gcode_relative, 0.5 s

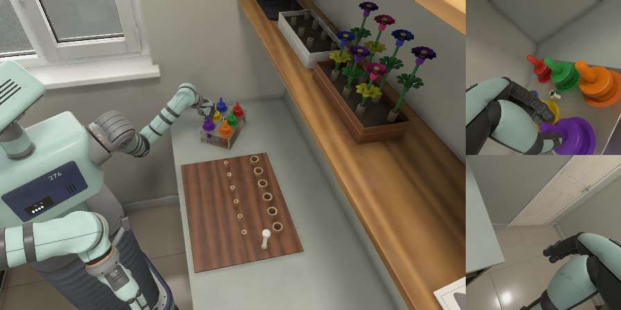R 480 38 364, 0 0 -100, 100 0 0, 81, tips 13 -10 103, 18 89 104, 3 90 105. L -100 691 139, 0 2 -100, 11 -99 -2, 16, tips 13 -24 105, 18 -51 105, 3 -55 106. Base. Camera 800 37 1096, -50 45 -74, 66 75 1

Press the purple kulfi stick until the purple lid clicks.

T2 G91 G1 X-6.2 Y18.6 Z18.8 A-0.8 B0.0 C-0.4 S25.3
T2 M100 (index) 0.0 -1.4 0.0
T2 M100 (middle) 0.0 -0.8 -1.0
